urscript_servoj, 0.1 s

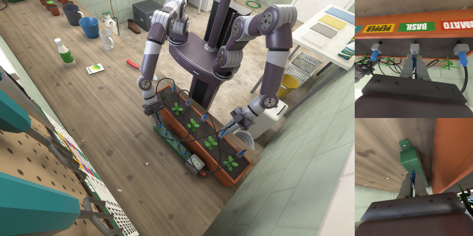R joints -26 41 37 60 60 35 -103, 507 154 961, 9 59 -80, -99 17 1, 12. L joints 61 8 32 108 59 41 -129, 338 431 1058, 54 -19 -82, 33 94 0, 12. Torso joints 776. Base. Camera 794 479 1700, -44 -32 -84, -71 69 10
servoj([-0.4576, 0.7140, 0.6466, 1.0432, 1.0449, 0.6022, -1.7942]) # right
rq_move(221) # right
servoj([1.0658, 0.1416, 0.5600, 1.8897, 1.0240, 0.7207, -2.2565]) # left
rq_move(221) # left
set_torso([0.776])
set_base([0.000, 0.000, 0.0000])

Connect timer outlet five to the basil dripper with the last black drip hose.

rq_move(255) # right
rq_move(254) # left
set_base([0.000, 0.000, 0.0001])
